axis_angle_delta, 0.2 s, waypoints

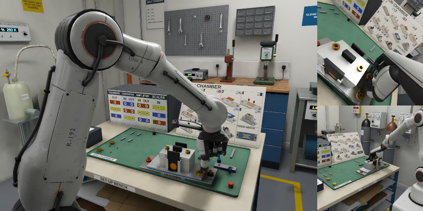R 595 -188 27, -6 0 -100, 99 11 -6, 7, tips 25 46 154, 26 83 156, 9 64 89, -14 60 79, -31 60 72. Base. Camera -169 -343 491, 88 40 -27, 40 -91 -3

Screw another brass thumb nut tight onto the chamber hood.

position: 0.0 0.0 0.0; rotation: -0.90 0.43 -0.02 0.2; gripper: 0.0; thumb: 0.1 0.6 -0.2; index: 0.1 -0.5 -0.2; middle: 0.0 0.0 0.0; ring: 0.0 0.0 0.0; little: 0.1 0.0 0.0
base: 0.0 0.0 0.0
